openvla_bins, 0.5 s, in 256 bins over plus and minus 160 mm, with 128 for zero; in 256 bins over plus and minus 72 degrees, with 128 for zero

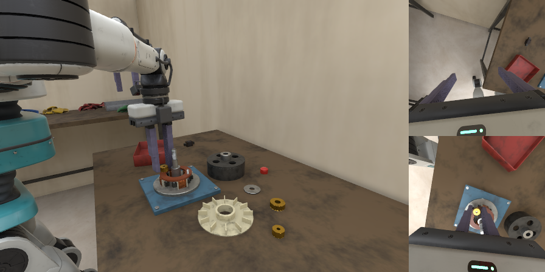R -111 77 555, 4 96 28, 77 -21 60, 28. L -348 -214 947, 5 96 29, 78 14 -61, 128. Base. Camera 292, -5 -96 -29

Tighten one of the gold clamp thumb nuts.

127 129 125 123 28 98 55 128 128 128 128 128 128 255 128 128 128
